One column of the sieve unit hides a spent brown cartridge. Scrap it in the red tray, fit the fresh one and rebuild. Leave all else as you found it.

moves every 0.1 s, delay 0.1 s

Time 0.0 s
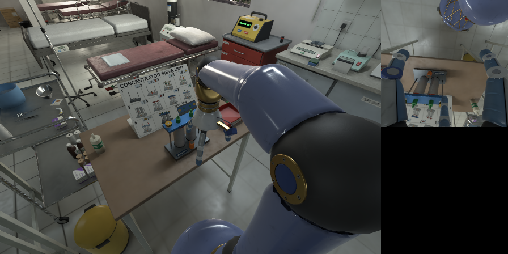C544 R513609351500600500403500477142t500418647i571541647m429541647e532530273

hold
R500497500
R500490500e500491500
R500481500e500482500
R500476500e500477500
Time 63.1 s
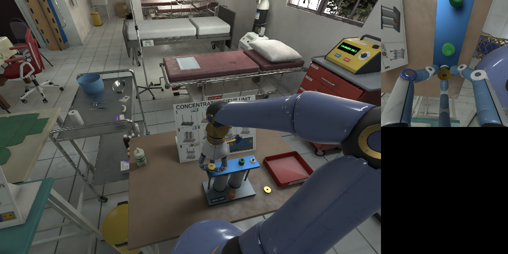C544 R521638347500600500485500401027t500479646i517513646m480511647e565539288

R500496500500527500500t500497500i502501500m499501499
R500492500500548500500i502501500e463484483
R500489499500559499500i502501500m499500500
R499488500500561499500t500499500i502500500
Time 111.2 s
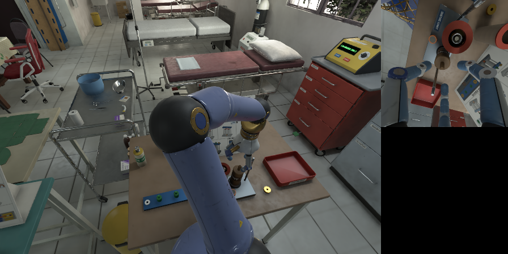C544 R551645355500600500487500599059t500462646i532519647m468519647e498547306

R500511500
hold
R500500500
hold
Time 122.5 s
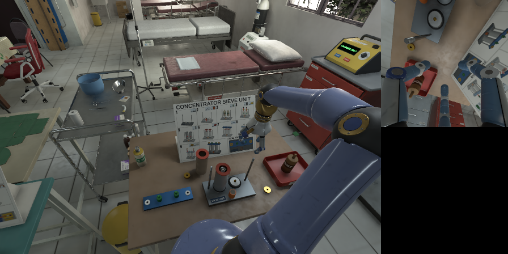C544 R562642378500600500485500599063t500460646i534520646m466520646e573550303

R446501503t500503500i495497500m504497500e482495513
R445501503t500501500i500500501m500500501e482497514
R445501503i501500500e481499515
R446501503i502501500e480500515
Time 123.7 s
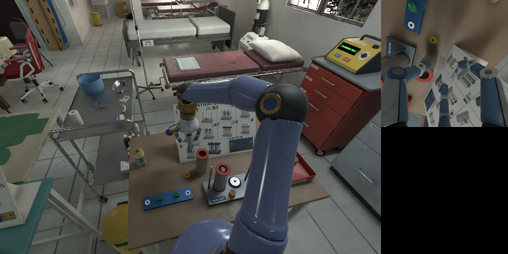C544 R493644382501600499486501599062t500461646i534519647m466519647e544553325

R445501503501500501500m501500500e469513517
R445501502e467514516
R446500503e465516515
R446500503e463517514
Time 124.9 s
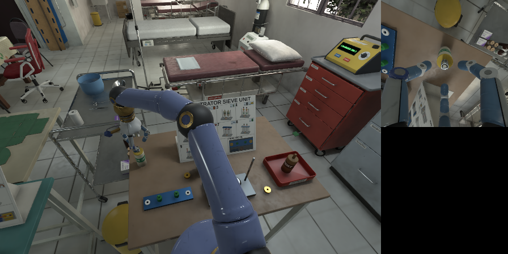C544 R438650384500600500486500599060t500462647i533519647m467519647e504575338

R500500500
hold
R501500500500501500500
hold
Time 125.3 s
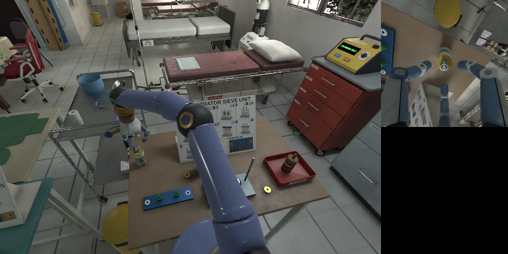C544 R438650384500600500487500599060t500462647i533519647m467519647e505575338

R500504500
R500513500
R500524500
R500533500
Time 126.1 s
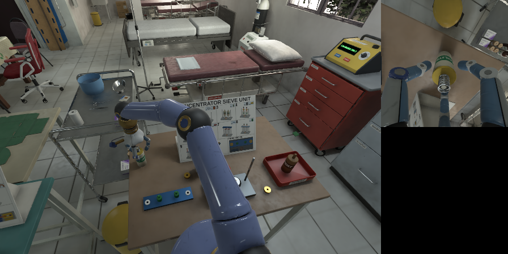C544 R438666384500600500487500599058t500464647i532519647m468519647e504581341

R500501500t500506500m505497500
R500499500500501500500t500506500i496497500m505497500
Rt500503499i498499499m503498499
Rt500506498i493496497m508495497
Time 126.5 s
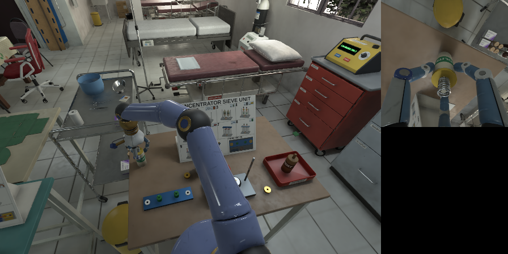C544 R438667384500600500487500599043t500470647i525515647m475515647e504582341

Rt500510496i487493495m513493495
Rt500511496i486492494m514492494
hold
hold
Ri488492495
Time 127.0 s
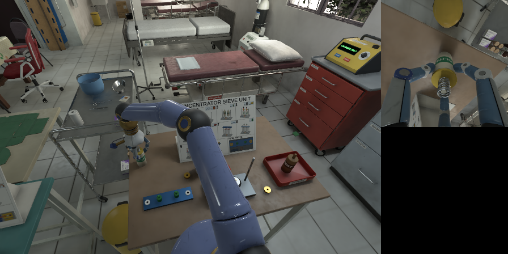C544 R438667384500600500487500599041t500471646i524514646m476514646e504582341

hold
hold
R500489499
R500478499
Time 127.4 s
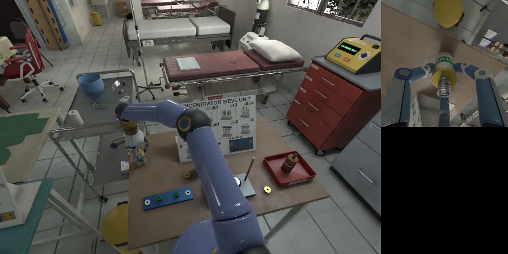C544 R438665384500600500487500599041t500471646i524514646m476514646e504581341

R502465499
R505455499
R513450497
R523452494e524472490
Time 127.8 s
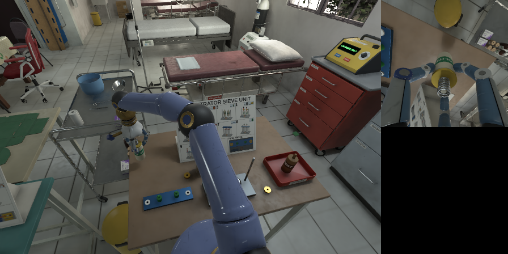C544 R441648383500600500487500599041t500471646i524514646m476514646e507572337

R535461491500500500500
R544471489
R549479486
R551485486
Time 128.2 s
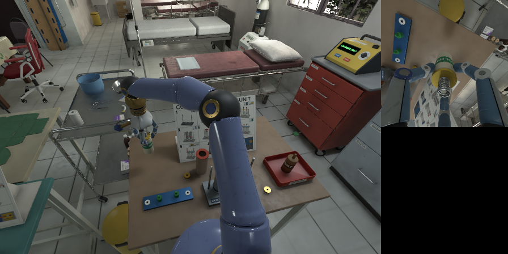C544 R458635379500600501486499599041t500471646i524514646m476514646e523558331

R553488486e539475477
R554489486e537477475
R553489486e533478471
R552489486i487494495m513493495e529480468
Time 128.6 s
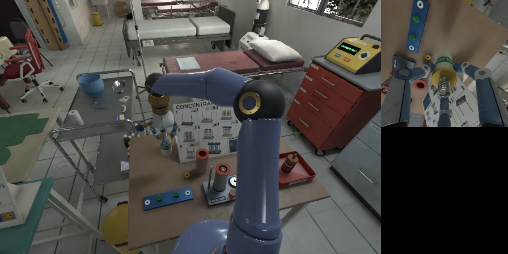C544 R480630373499600501487499599041t500471646i524513646m476514646e538547319

R553488485e525482466
R553488486
R553489486
R553489486
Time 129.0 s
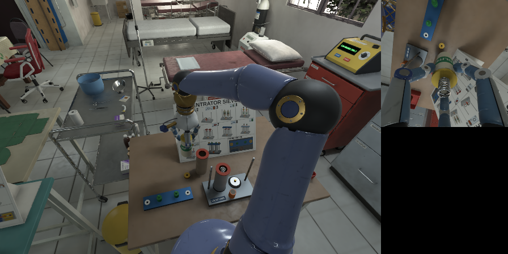C544 R502625368500600501486499599041t500471646i524514646m476514646e547539303

R553489486e508487464
R553488486
R553488486
R553489485
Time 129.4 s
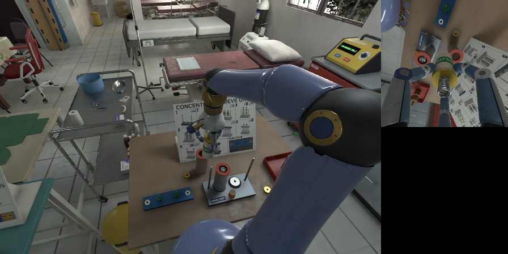C544 R524620362500600501486499599041t500471646i524514646m476514646e548534287

R553493485e492495475
R552500486499501500500e498498483
R546515488
R537531490
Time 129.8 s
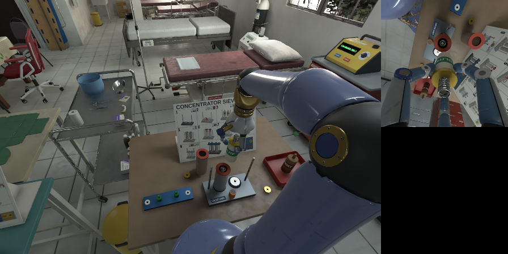C544 R546621357499600501487499599041t500471646i524514646m476514646e547532279

R522544494
R510550497
R503551499
R500548500
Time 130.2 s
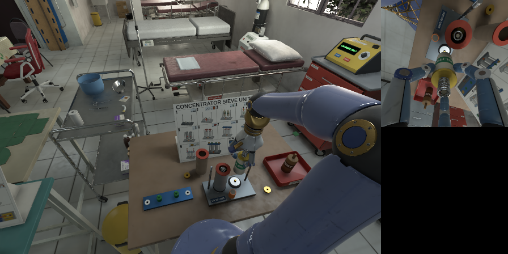C544 R552641355499600500487500599041t500471646i524514646m476514646e559537285

R499537500e519512520
R499525500
R500512500
hold
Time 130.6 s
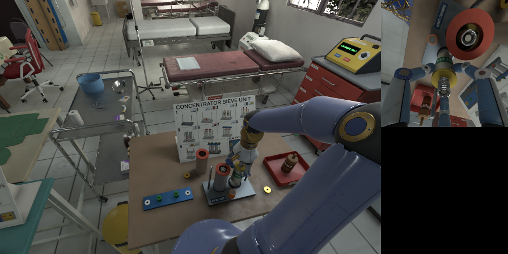C544 R552654355500600500487500599041t500471646i524514646m476514646e565541292

hold
hold
R499500500500500499500
R498500500500500498500
R498501500500499498500
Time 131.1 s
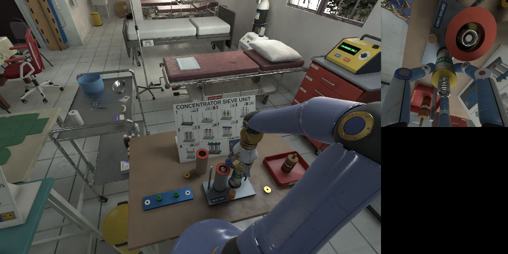C544 R552654355501600500487500599041t500471646i524514646m476514646e564540292

R499503499i487494495m514494495
R500504499
R500504500
R500504500
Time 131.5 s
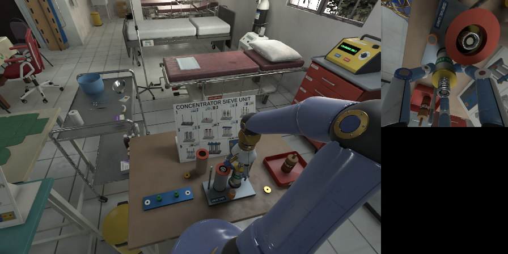C544 R551655355502600500486500599041t500471646i524514646m476515646e564541293

R500504500
R500504500
R500503500
R500503500
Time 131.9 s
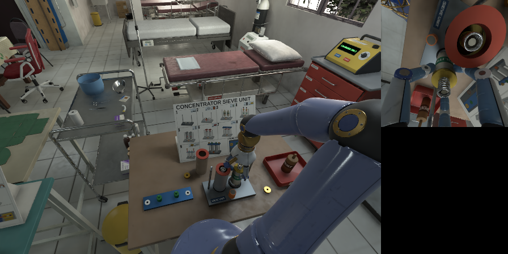C544 R551657355502600500486500599041t500471646i524514646m476515646e565541294

R500502500
R500502500
R500502500
R500503500
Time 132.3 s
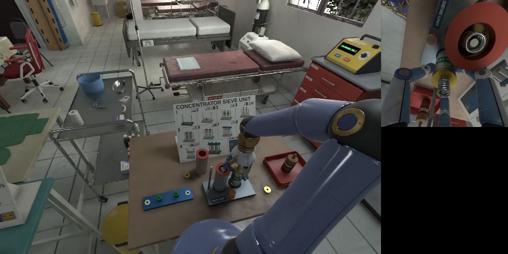C544 R551658355502600500486500599041t500471646i524514646m476515646e565542295

R500503500
R500499500
hold
hold
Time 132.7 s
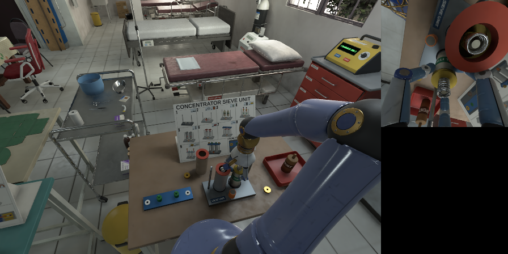C544 R551659355502600500486500599040t500471646i524514646m476515646e565542295

hold
hold
Ri486495495m514493494
R500500500t501508497i488496495m512494495
Rt500503499i495498498m505497498
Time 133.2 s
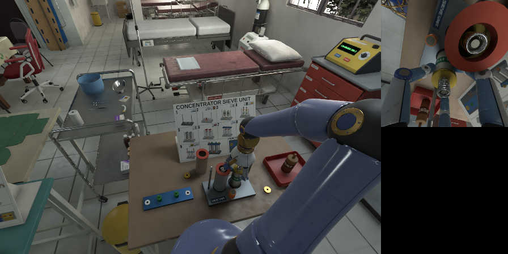C544 R551659355502600500486500599041t500471646i524514646m476515646e565542295

Rt500499500i501500500m500501500
R501500500500499500500t500499500i501500500m499501500
Rt500498500i501501500m499501500
R500499500500499500500t500498500i502501500m498501500
R500499500500499500500t500496500i504502500m496502500
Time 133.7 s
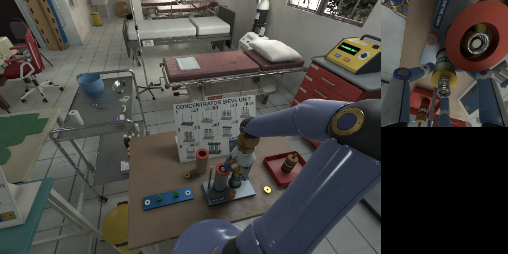C544 R551659355502600500485500599045t500469646i526515646m474516647e565542295

R500493500t500494500i506503500m494503500
R500485500
R499474500t500497500m496501500
R499464500
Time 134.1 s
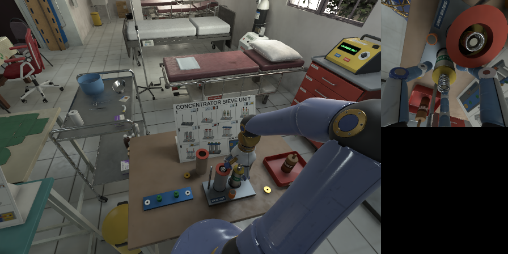C544 R551654355502600500485500599057t500463646i532518646m469519647e562539291

R496457502
R491456505t500498500i502501500m498501500e481490483
R479471511
R466489518i502501500
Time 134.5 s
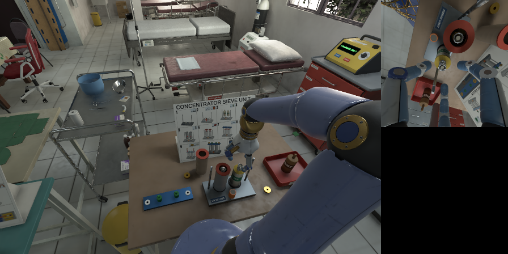C544 R549637356502600501485499599061t500461646i533519646m466519647e555535285

R458503522499501501500t500498500i502502500m498501500
R457509523
R458510522t500497500i502502500m498502500
R458510522501501501500
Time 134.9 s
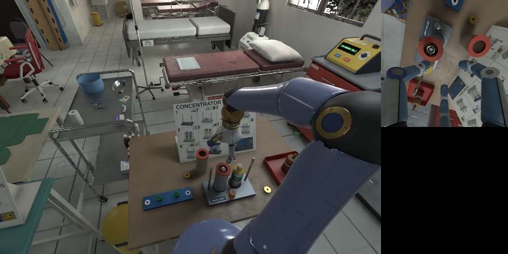C544 R531638365502600499486501599065t500459646i535521646m465520647e556540299

R461512521t500498500i502501500m498502500
R465515518m498501500
R477516512501500501500t500499500
R489515506e502509514
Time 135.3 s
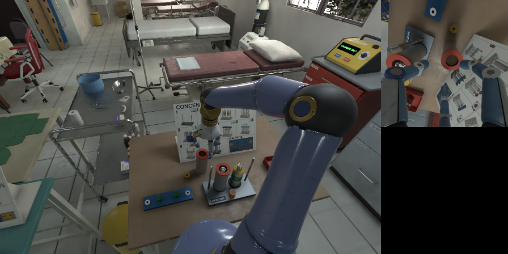C544 R515644373501600499487501599070t500457646i537522646m463522647e553545312

R497510501
R500504500
hold
hold
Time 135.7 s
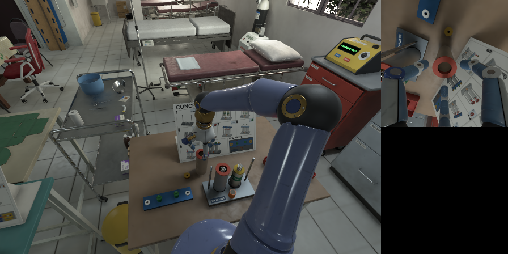C544 R514647374500600500487500599070t500457646i537522646m462522647e554547314

R501506501
R501513501
R500520501
R500523500
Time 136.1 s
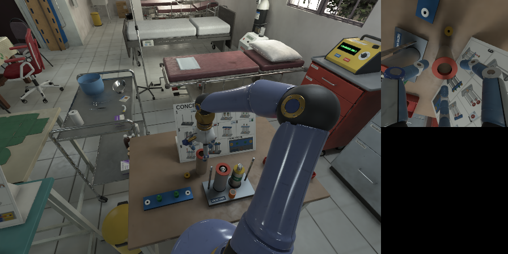C544 R514651374500600500487500599070t500457646i537522646m462522647e554549316

R500521500
R500516500t500502500i498499500m502499500
R500508500t500508500i493496500m507496500
R500502500500499500500t500512500i490494500m510494500
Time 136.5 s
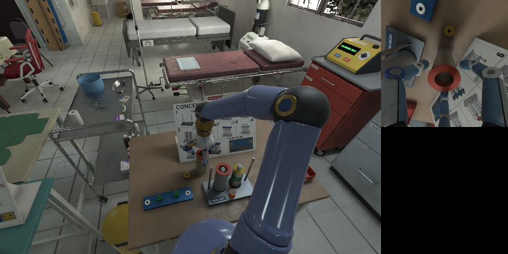C544 R514659374500600500487500599068t500458646i536521646m463521647e554551320

Rt500502500i497498500m504498499
Rt500506499i492495499m509495498
Rt500509497i489493496m512493496
R500500500500501500500t500512497i487492496m513492496
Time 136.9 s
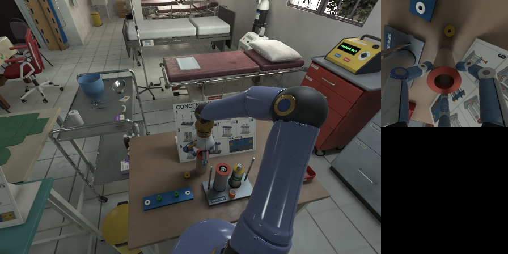C544 R514659374500600500486500599050t500466646i528517646m472516646e554551320

hold
hold
R500491500
R501481500
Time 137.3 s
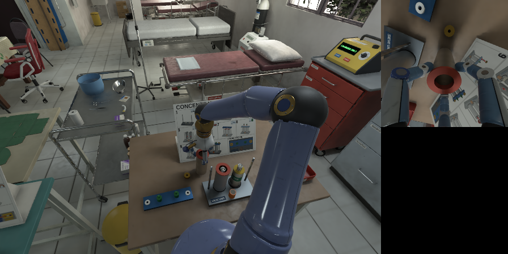C544 R514659374500600500487500599048t500467646i528516646m473516646e554551319

R506469499e504489483
R513460500e506487478
R524458501e508487475
R532461501
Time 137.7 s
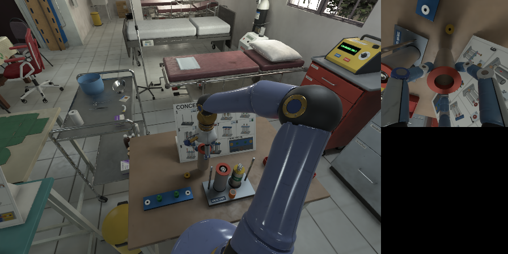C544 R518645374500600500487500599048t500467646i528516646m473516646e556545310

R537464500
R539465497
R537465491
R534464485
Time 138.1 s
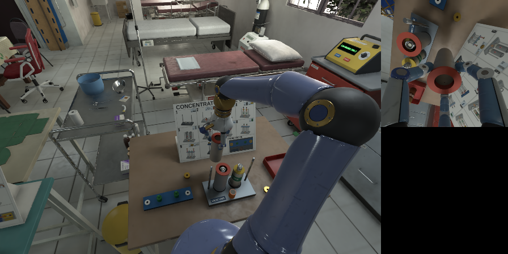C544 R533630374500600501487499599048t500467646i528516646m473516646e558540298

R529464477e491485464
R526466471
R525470466
R522479465
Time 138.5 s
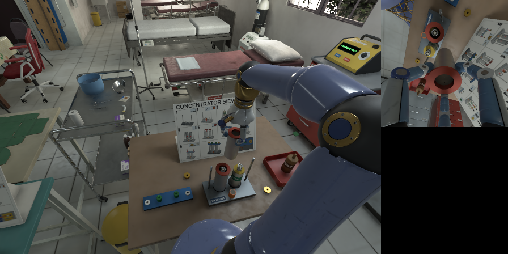C544 R546615364500600501486499599048t500467646i528516646m473516646e548533282

R514504475
R506528487
R504531495499500501500
R502522498
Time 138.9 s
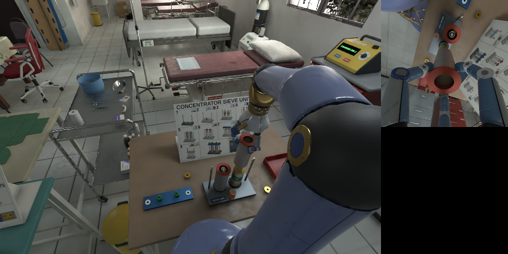C544 R551619355500600500486500599048t500467646i528516646m473516646e542532278

R500511499
hold
hold
hold
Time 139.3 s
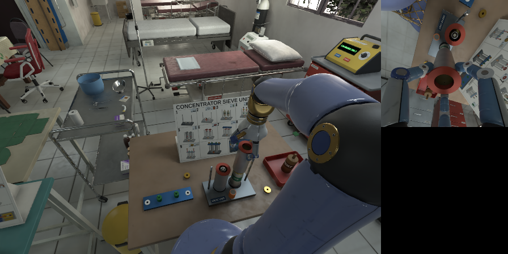C544 R551624355500600500487500599048t500467646i528516646m473516646e545532279

hold
R501500501
R501501501
R501503500
R500504500
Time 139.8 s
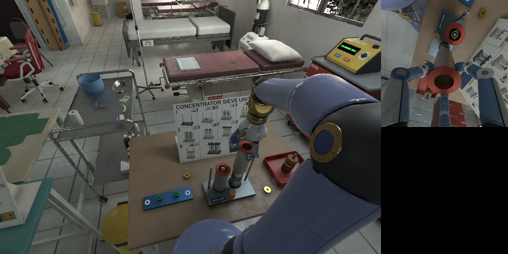C544 R552625355500600500486500599048t500467646i528516646m473516646e546532279

R500505500
R501505500
R500505500
R499504500
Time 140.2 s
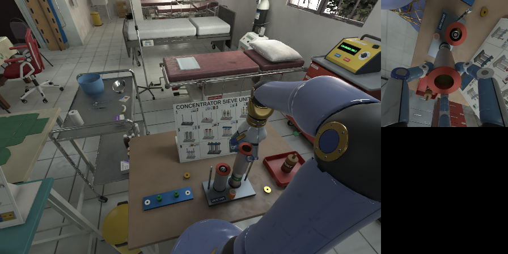C544 R552627355500600500487500599048t500467646i528516646m473516646e548533280

R500504500
R501503500
hold
R500500500
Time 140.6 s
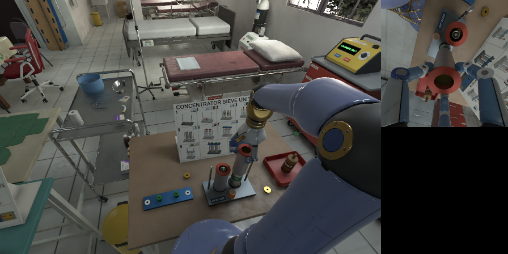C544 R552628355500600500487500599048t500467646i528516646m473516646e549533280

hold
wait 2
R499507500
R500515500
R500523500
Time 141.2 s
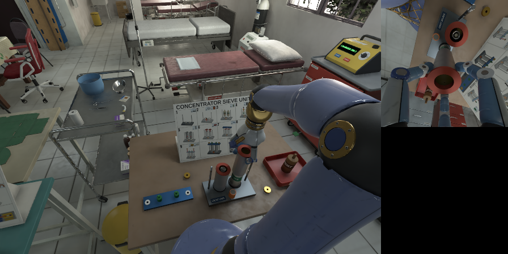C544 R552632355500600500487500599048t500467646i528516646m473516646e551534282

R500528500
R500531500
R500530500
R500524500
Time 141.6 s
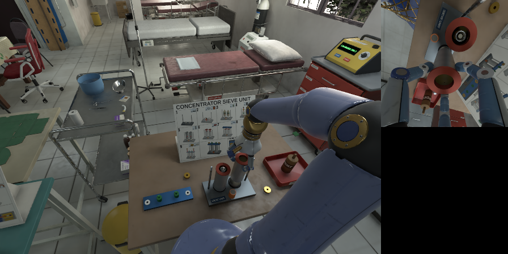C544 R552645355499600500487500599048t500467646i528516646m473516646e558537287

R500517500
R500508500
R500502499
hold
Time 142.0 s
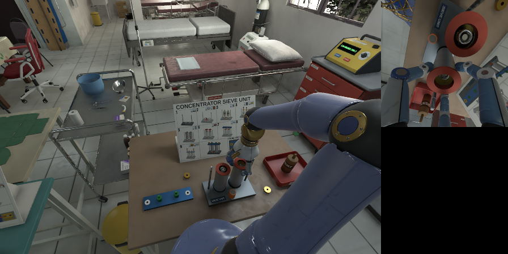C544 R552650355499600500487500599048t500467646i528516646m473516646e561538290

Ri488494495m510493496
hold
hold
R500501500
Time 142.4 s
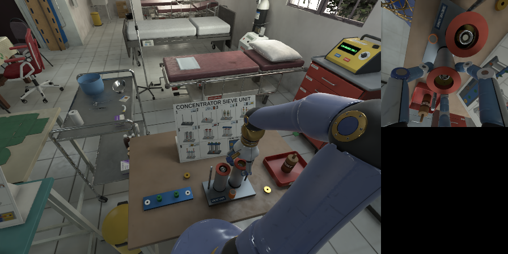C544 R552650355500600500487500599048t500467646i527516645m473516646e560538290

R500502500
R500503500
R500503500
R500502500
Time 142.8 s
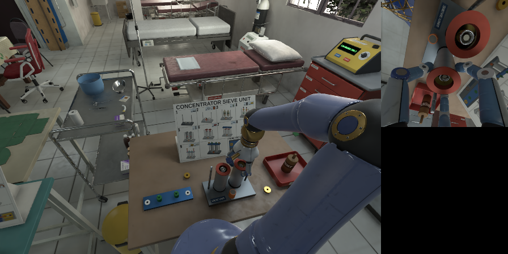C544 R552651355500600500487500599048t500467646i527516645m473516646e561539291

R500502500
R500502500
R500502500
R500502500
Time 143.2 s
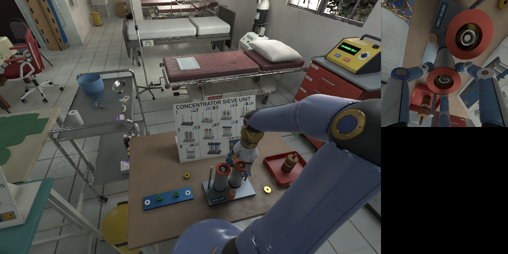C544 R552652355500600500487500599048t500467646i527516645m473516646e562539291

R500503500i489493496m512494496
R500503500
R500502500
R500499500
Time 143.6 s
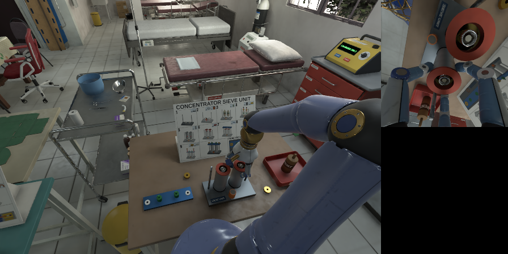C544 R552653355500600500487500599048t500467646i527516645m473516645e562539292

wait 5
R500500500t500506498i493496498m506496498
Rt500501500i499499500m501499500
R500500500500499500500t500499500i501500500m499500500
Rt500498500i501501500m499501500
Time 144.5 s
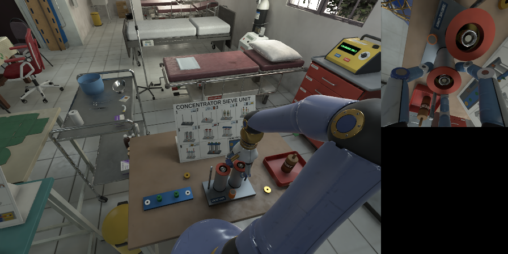C544 R552653355500600500486500599050t500466646i529516646m472516646e562539292

R501499500500498500500t500498500i501501500m498501500
R500498500t500498500i502501500m498501500
R500491500t500493500i507504500m493504500
R500482500t500493500i508505500m492504500
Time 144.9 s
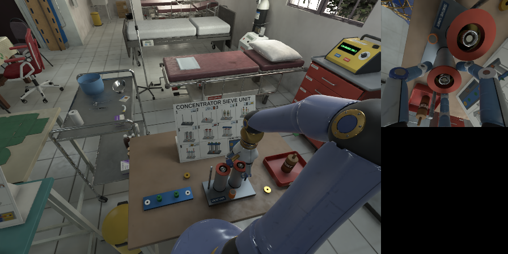C544 R552652355500600500484500599055t500463646i531518646m470518646e561539291

R498469500i506503500
R493462503i502501501m497501501
R478471510t500497501i502501501m497502501
R463485516499499500500t500497500i502502500m497502500
